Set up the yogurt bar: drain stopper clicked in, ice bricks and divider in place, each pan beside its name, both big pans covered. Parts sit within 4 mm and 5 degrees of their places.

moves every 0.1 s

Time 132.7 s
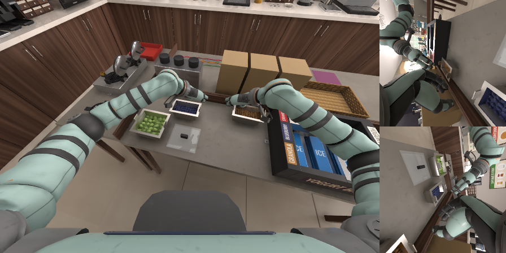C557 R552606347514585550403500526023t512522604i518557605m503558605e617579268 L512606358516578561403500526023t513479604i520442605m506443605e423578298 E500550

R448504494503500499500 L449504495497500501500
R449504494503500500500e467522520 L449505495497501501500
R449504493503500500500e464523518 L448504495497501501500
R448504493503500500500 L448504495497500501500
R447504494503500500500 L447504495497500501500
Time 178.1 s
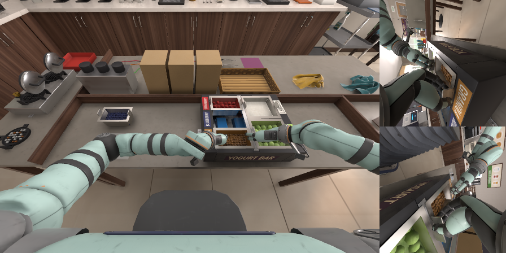C557 R569619314499585552400499500015t513525605i518552605m503553605e634559237 L529620314500574567400500501014t512475604i519447605m506447605e433594290 E500550

R499482499 L499482499i501500500
R499470499 L499470499
R499467499 L499467499
R499473499 L499473499
R499483499 L500483499
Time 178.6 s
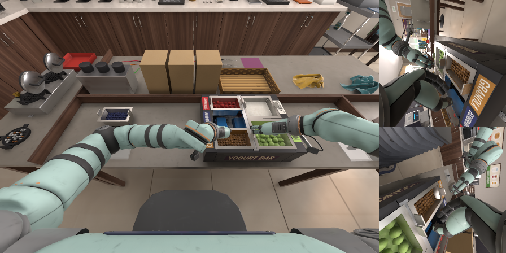C557 R570606314499585552400499500014t513526605i518552605m503553605e635548237 L529606314500574567400500501014t512475604i520447605m506447605e435589294 E500550

R499492499 L500492499
hold
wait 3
L498499499
R498499499
L498499499
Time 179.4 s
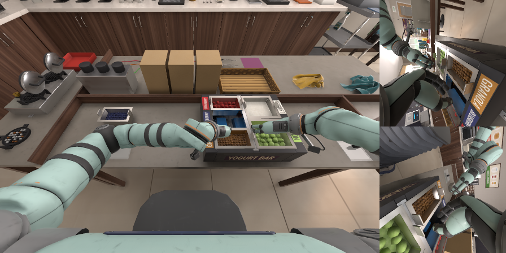C557 R569605314499585552400499500014t513526605i518552605m503553605e635547237 L529606314500574567400500501014t512475604i520447605m506447605e435588295 E500550

hold
hold
B500501500
B501508500
B503520500
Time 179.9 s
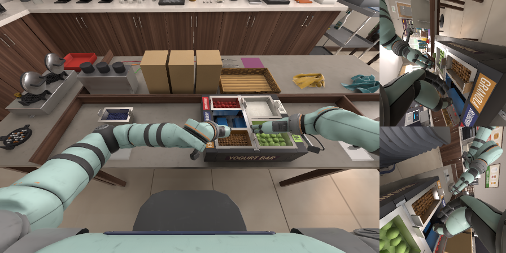C557 R568606314499585552400498500014t513526605i518552605m503553605e634547237 L528606314500574567400499501014t512475604i520447605m506447605e434589295 E500550

B505533500
B507545500
B508554500
B509558500
B509558500
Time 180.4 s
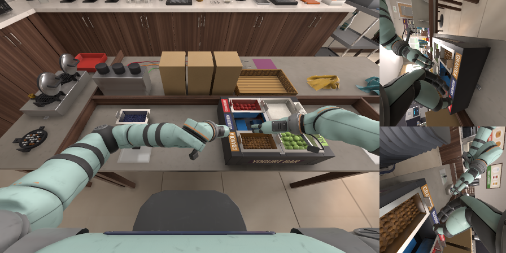C557 R569605314500585552400499500014t513526605i518552605m503553605e639548237 L528606314500574567400500500014t512474604i520447605m506447605e438589294 E500550

B509553499
B507546499
B505536500
B504524501
hold
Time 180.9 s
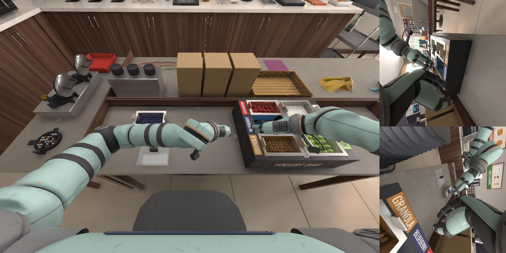C557 R570605314500585552400500500014t513526605i518553605m503553605e638547237 L530605314500574567400500501014t512475604i520447605m506447605e438589294 E500550

hold
hold
hold
R497497499
hold
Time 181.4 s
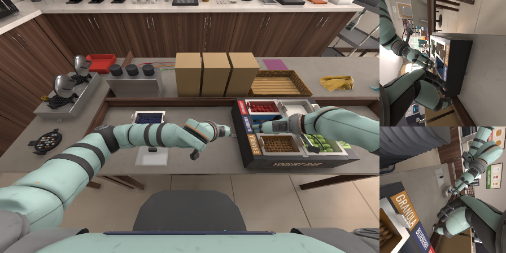C557 R569605314499585552400499500014t513526605i518553605m503553605e634547237 L528606314500574567400499501014t512474604i520447605m506447605e434589295 E500550

hold
hold
hold
hold
R492499501t500497500i500503501m500503500 L493498501t500503500i500497500m500496500
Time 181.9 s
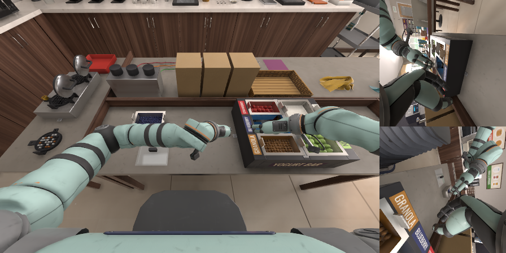C557 R569605314499585552400499500014t513526605i518553605m503553605e635547237 L529606314500574567400499501014t512474604i520447605m506447605e435589294 E500550

R482500505501500500500t500495500i500505501m500505500 L484498504t500505500i500495500m500495500
R469501510 L472499509499500500500
R458502514502500500500 L462499513
R451503516 L456498515499500500500
R449503517502500500500 L453498516498500500500
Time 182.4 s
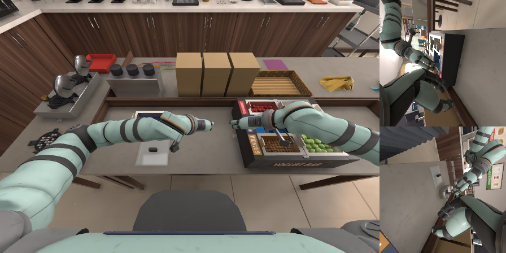C557 R549607321499584554400499500024t513521604i518557606m503558605e630564252 L510605321500575566400499501024t512479604i520442605m506443605e418585293 E500550

R449503517503500499500 L452499516
R450503516503500500500 L453498516499500500500
R450503516502500500500e461533536 L453498516498500500500
R449504516502500500500 L453498516
R450504516503500500500 L453499516498499500500
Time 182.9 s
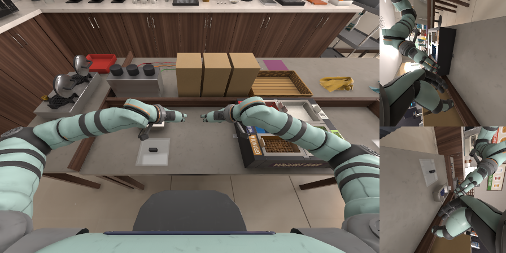C557 R522610332500582558400500500024t513521604i518557606m503558605e611583273 L485606331500577563400500501024t512479604i520442605m506442605e394575284 E500550

R451504517 L453500516
R450504517502500500500 L454501516499500500500
R450504516502500500500 L454502516499500500500
R452506516502500501500 L455505516498500500500
R453507517503500501500 L456509515
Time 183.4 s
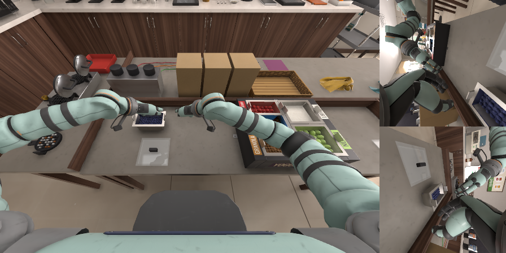C557 R494614342500579561400500500024t513521604i518557606m503558605e586589288 L459608340501579561400500501024t512479604i520442605m506442605e380562273 E500550

R453510517 L457512515499500500500
R454512516502500500500 L457514515499500501500
R456514516503500500500 L458516515498500501500
R460515515 L458517515
R472512510501500501500 L461517514499500500500
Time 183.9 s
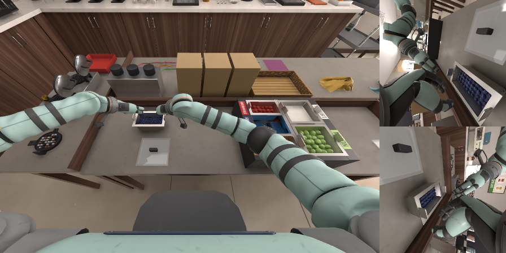C557 R470621351501577564400501500024t513521604i518557606m503558605e560590293 L436618349501581558400500500024t512479604i520442605m506442605e376560266 E500550

R484508506501500501500 L465515512
R494503503 L475510508
R500500500 L485506505
L494502502
hold
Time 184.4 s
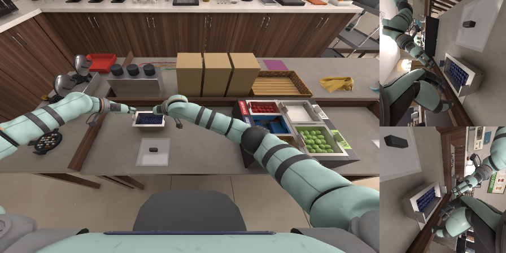C557 R467622353500577564400500500024t513521604i518557606m503558605e555589293 L425623353501581558400500501024t512479604i520442605m506442605e376565265 E500550

hold
L501498499499500500500
hold
R502499499
R503499499
hold
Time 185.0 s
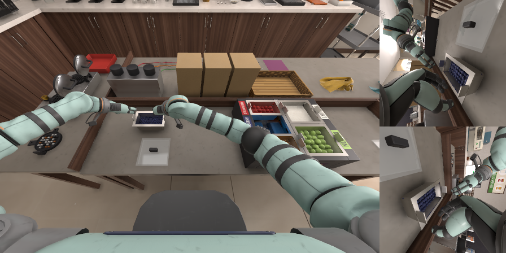C557 R467623353500577564400500500024t513521604i518557606m503558605e555589293 L425623353501582557400501501024t512479604i520442605m506442605e376565265 E500550

hold
R501498499
hold
R501500499 L501500499
R501503499 L501503499
R500506499 L501506498501499501500
R500510499 L501510498
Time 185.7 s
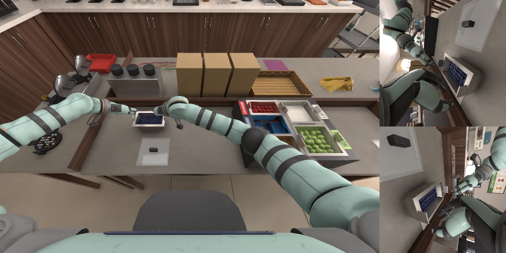C557 R467625353500577564400500500024t513521604i518557606m503558605e555590292 L425625353500582558400500500024t512479604i520442605m506442605e377566265 E500550

R501515499 L501515499
R501518498 L501519499
R501517499 L501516499
R501511499 L501510499
R501504499 L501504499
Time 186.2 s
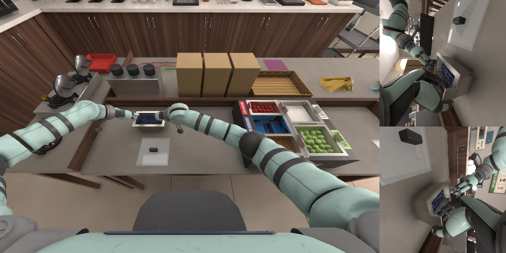C557 R467634353500577564400500500024t513521604i518557606m503558605e553593290 L425633353500582558400500500024t512479604i520442605m506442605e379572265 E500550

hold
hold
hold
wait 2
L503498499
hold
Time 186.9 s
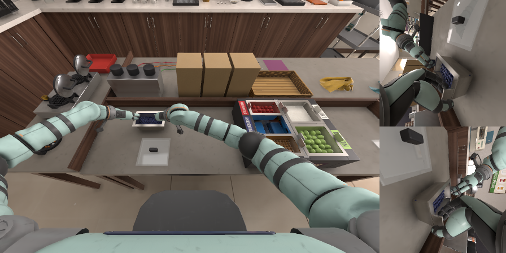C557 R467634353500577564400500500024t513521604i518557606m503558605e553593290 L426634353500582558400500500024t512479604i520442605m506442605e379573265 E500550

hold
hold
Rt500506500i500493500m500495500 Lt501495500i500504500m500506500
hold
Ri500493500m500494500 Lt500495500i500504500m500506499
Rt500505500i500493499m500494500 Lt500496500i500504500m500506499
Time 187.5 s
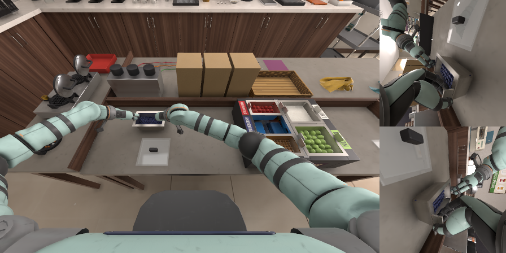C557 R467634353500577564400500500013t513526605i518551606m503553606e553593290 L426634353500582558400500500015t513475604i520446605m506448605e379573265 E500550

Rt500504500i500493499m500494500 Lt500497500i500504500m500505500
Rt500504500i500493500m500494500 Lt500496500i500504500m500504500
Rt500505500i500495500m500494500 Lt500496500i500505500m500505500
Rt500505500i500500499m500495500 Lt500496500i500505500m500505500
R501499499t500504499i499495498m500498499 Lt500496500i500505500m499500500
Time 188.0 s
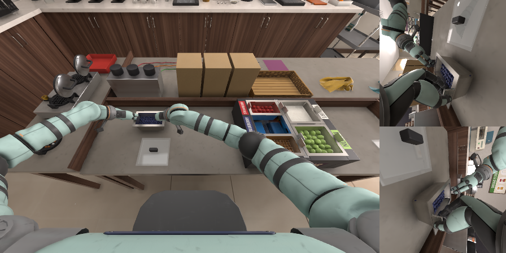C557 R467634353500577564400500500001t513531605i518545606m503545606e553593290 L426634353500582558400500500002t513469604i520454605m506455606e379573265 E500550

Rt501516493i498487494m501495496 Lt500496500i500505500m500499499
Rt503527486i498479490m501491494 Lt500496498i499502499m500504498
Rt504531483i499477488m501489494 Lt502484493i497507496m499511495
Ri500477488 Lt503473486i496513493m498516492
Lt504470484i497515493m498516491
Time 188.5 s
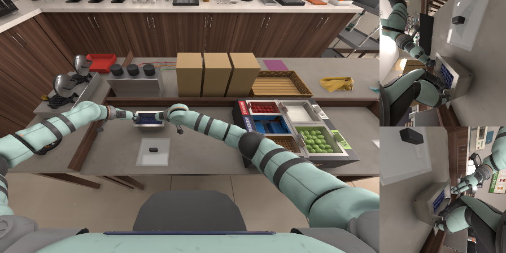C557 R467634353500577564400500500000t513533604i517543605m506543605e553593290 L426634353500582558400500500000t513467604i518456605m506456605e379573265 E500550

Rt504530483 Lt504471484
Li499514493
R502497498 L501495499
R502493498 L501491499
R501483499 L501483499
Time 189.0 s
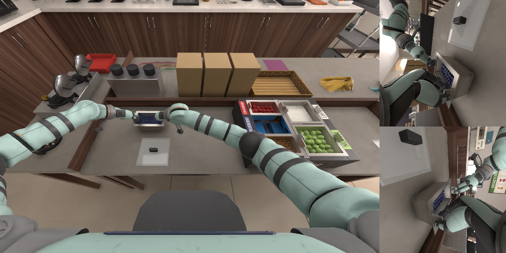C557 R467632352500577564400500500000t514533604i517543606m507544605e554593290 L426632353500582558400500500000t514467604i520456605m506456605e379572265 E500550

R501471499m498489494 L501472499i497512494
R501462498 L501462498
R502456498 L501455498
R502453499m502491495 L501453499
R502451499 L501452499e495473500
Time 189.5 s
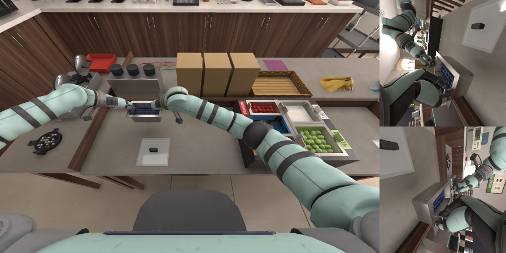C557 R467611352500577564400500500000t513533604i517543606m503544605e556586295 L426611353500581558400500499000t514467604i523457604m506456605e375561264 E500550

R501453498 L500453499e497474502
R501456499 L500456499e498477501
R501463499m500490494 L501463498e499485500
R502474498 L501474498e500491501
R502485498 L501485499
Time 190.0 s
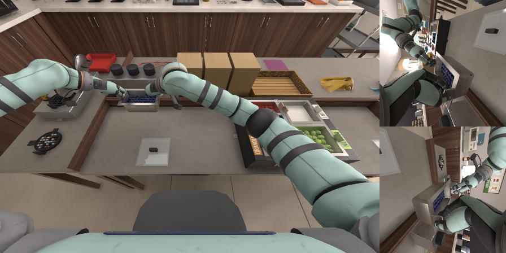C557 R467592352500577564400500500000t514533604i517543606m505544605e556576300 L426592353500582558400500500000t514467604i523457604m506456605e373549263 E500550

R501493499 L500493499
L500496499
hold
hold
B500498499
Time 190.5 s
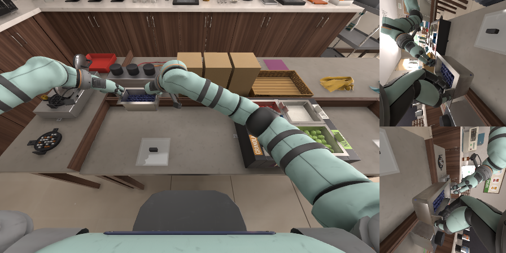C557 R467591352500577564400500500000t514533604i517543606m506544605e556575300 L426591353500582558400500500000t514467604i523457604m506456605e373548263 E500550

B499492497
B499483494
B498473490
B497464487
Lt502471483i493513493 B496456484
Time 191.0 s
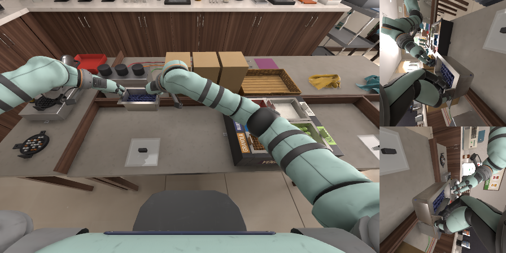C557 R468592352500577564400500500000t514533604i517543606m506544605e555576300 L427592353500582558400500500000t514467604i523457604m506456605e372548263 E500550

B495449482
B494444479
Rm499489494 B494439477
B494436476
B493433476
